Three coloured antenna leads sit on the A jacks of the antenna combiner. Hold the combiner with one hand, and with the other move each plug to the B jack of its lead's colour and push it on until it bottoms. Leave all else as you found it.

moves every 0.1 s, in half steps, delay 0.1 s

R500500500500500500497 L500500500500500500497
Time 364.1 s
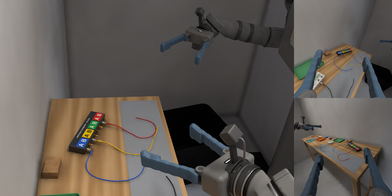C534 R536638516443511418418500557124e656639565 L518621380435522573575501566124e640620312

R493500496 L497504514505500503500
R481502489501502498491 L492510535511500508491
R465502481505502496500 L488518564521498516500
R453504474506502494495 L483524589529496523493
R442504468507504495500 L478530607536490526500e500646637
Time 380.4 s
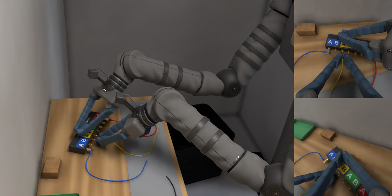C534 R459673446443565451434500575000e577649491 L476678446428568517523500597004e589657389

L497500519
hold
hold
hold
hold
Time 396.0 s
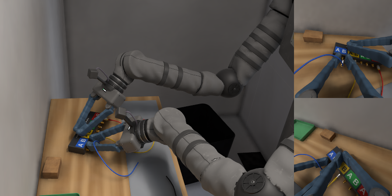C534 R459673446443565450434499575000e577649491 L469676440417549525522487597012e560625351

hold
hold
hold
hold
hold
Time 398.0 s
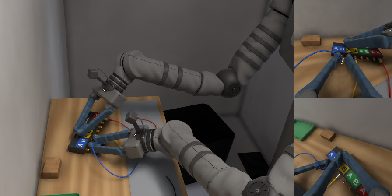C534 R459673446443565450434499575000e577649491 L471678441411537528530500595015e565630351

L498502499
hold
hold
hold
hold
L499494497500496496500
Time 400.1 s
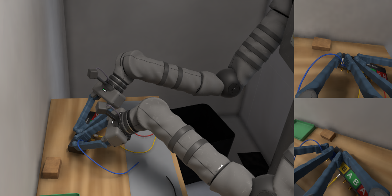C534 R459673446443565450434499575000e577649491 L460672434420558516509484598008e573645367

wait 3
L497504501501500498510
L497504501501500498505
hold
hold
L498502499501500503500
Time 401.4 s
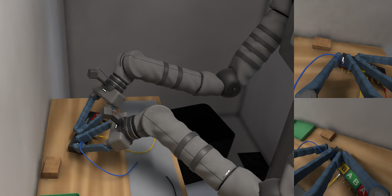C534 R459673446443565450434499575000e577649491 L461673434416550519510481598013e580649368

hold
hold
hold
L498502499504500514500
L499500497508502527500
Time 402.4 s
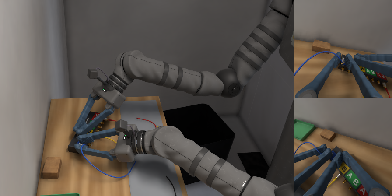C534 R459673446443565450434499575000e577649491 L462672433406526522517477596013e593657374

hold
hold
hold
hold
hold
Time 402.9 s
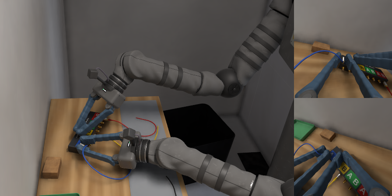C534 R459673446443565450434499575000e577649491 L463672433404514523519477595013e600661381

hold
R503530499
R503518499
R502506501
R501492498502498496510
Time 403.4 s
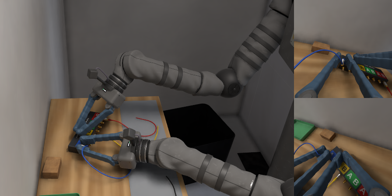C534 R459673446443566451434499575000e577649490 L463672433404514523519477595013e600661382

R504468493501490498508
R509444484503480499500
R515430469504470500500e464478503
R523432451506462501500
R529450434506460501500
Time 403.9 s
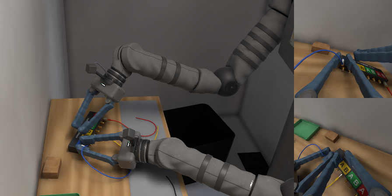C534 R460667444448567447428499570014e573647490 L462672433404514523519477595013e600661382

R532466422506458501500
R530488416506458501500
R525500418506458501500
R516514429506462501500
R509520441504466500500
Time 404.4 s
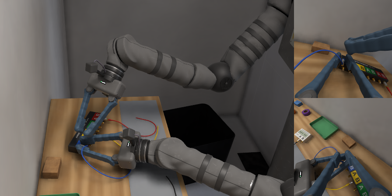C534 R466661429463569438412495548014e567642487 L462672433404514523519477595013e600661382

R501528457
R495532468502488501500
R495526479
R497516489
hold
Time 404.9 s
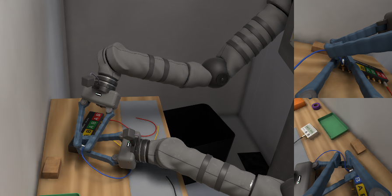C534 R466666421472571435406494534014e563637485 L462672433404514523519477595013e600661382

hold
hold
R500500500500500500486
hold
hold
hold
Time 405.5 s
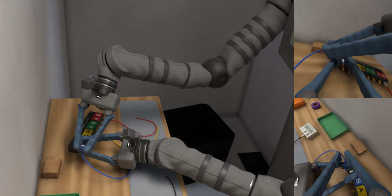C534 R466666420472571435406494534002e563637485 L462672433404514523519477595013e600661382

hold
hold
R498494499 L505498498502502501500
R498490499 L513494498504502505500
R498486499 L515492497506504506500
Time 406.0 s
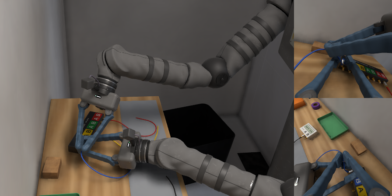C534 R466666420472571435406494534000e563637485 L463672433404514523520476595013e601661381

R498486499 L515490497506504506500
hold
L505496498
hold
R500498500
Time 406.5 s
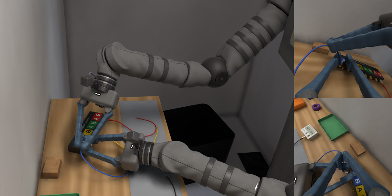C534 R466664420472571435406494534000e562637485 L465671433404511526522474594013e603661381

hold
hold
R500500500
hold
L502500501
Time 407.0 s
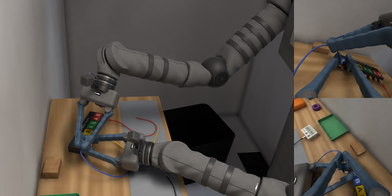C534 R466664420472571435406494534000e562636485 L465671433404510526522474594013e604661381

hold
L502498501
hold
hold
hold
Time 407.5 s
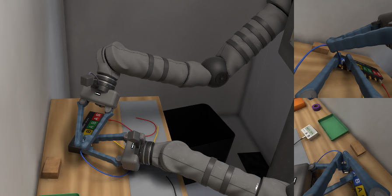C534 R466664420472571435406494534000e562636485 L465671433404510526522474594013e604662381

L501500498500500500506
hold
hold
hold
hold
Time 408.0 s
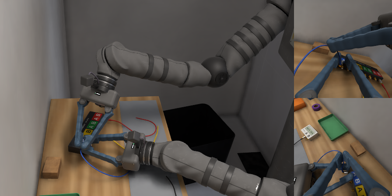C534 R466664420472571435406494534000e562636485 L465671433404510526522474594015e604661380

hold
hold
L502500501501508494500
L507500499502520488500
L511502497503530479500e421434333
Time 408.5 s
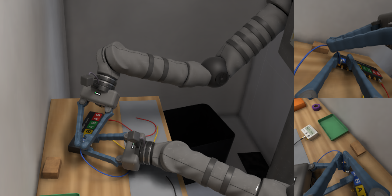C534 R466664420472571435406494534000e562636485 L466670433404511527524474594019e603661379

L517506494503536474500e404408317
L518510492501534473500e403392332
L517512486501530473500e412390361
L512510486500522479500e436414405
Le460444444
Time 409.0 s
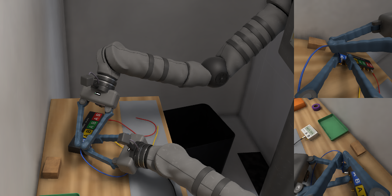C534 R466664420472571435406494534000e562637485 L468671432415524546538467587019e588647350

hold
hold
hold
hold
hold
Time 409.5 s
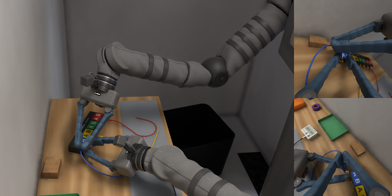C534 R466664420472571435406494534000e562636485 L469672431418528550540466585019e584640343

R505496503
R511494506
R511494506
hold
hold
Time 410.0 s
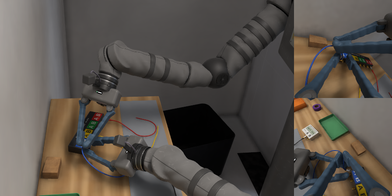C534 R467663421472571435406494534000e563637485 L469672431418528550540466585019e584640343

hold
hold
hold
hold
L500500500501502503500
L499500502497506510500e502502501
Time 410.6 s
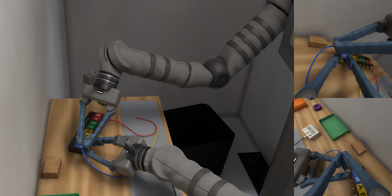C534 R467663421472571435406494534000e563638485 L469672431418528550540466585019e583640343

L497500501493510517500e505506503
L497500501489512524500e511510506
L497500501488514526500e515516510
L499502502488514526500e519522515
L499502502489514524500e519524520
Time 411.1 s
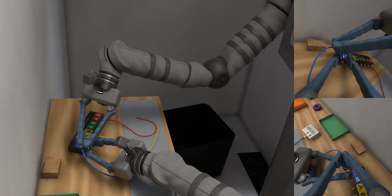C534 R467663421472571435406494534000e563638485 L468672431418521553548474584019e585641344

L500504500493510517500
L500502500
L500502500498502504500
hold
hold
